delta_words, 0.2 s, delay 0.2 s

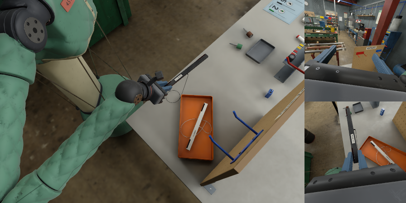R -18 755 395, 56 69 46, 63 0 -77, 17. L 317 254 643, 34 7 -94, -94 10 -33, 110. Camera 981, -9 91 40, 100 10 0

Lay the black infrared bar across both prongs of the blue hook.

R right 13 up 87 near 37 ccw 1 close 16 L right 0 tipaway 0
